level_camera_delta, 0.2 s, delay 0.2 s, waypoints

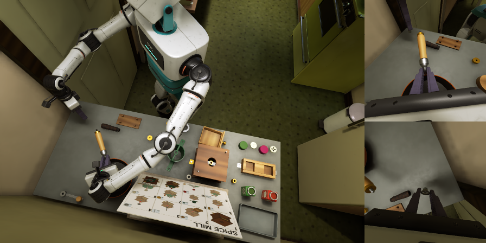R -493 957 409, 6 99 -15, -69 14 71, 30. L -333 953 176, -25 74 62, 93 0 37, 11. Base. Camera 1866, 5 93 37, 100 -5 0

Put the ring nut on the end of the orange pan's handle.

R529483485451499480490 L500498501500500500489 B500500500
